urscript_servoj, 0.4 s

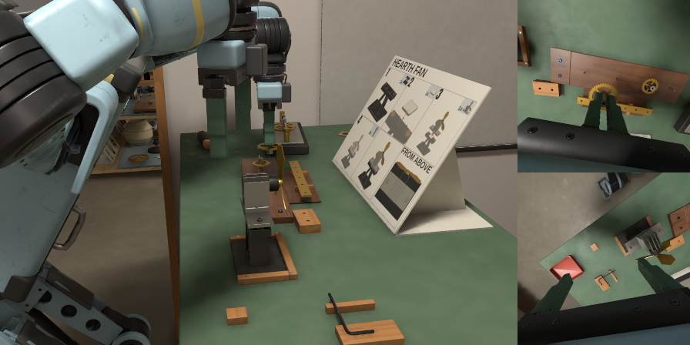R joints 5 109 61 124 -56 106 -108, 344 -342 255, 0 1 -100, 34 94 0, 110. L joints 140 23 -95 106 107 -87 75, 452 51 131, 0 -1 -100, 11 99 -1, 11. Torso joints 336. Base. Camera 295 -996 440, 12 93 -34, 99 -13 -2
servoj([0.0935, 1.9036, 1.0709, 2.1558, -0.9726, 1.8518, -1.8795]) # right
rq_move(0) # right
servoj([2.4375, 0.3969, -1.6560, 1.8416, 1.8616, -1.5204, 1.3125]) # left
rq_move(229) # left
set_torso([0.336])
set_base([0.000, 0.000, 0.0000])

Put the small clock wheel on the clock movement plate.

servoj([2.4283, 0.6359, -1.6594, 1.8784, 1.8358, -1.5783, 1.1204]) # left
rq_move(255) # left
set_base([0.000, 0.000, -0.0001])
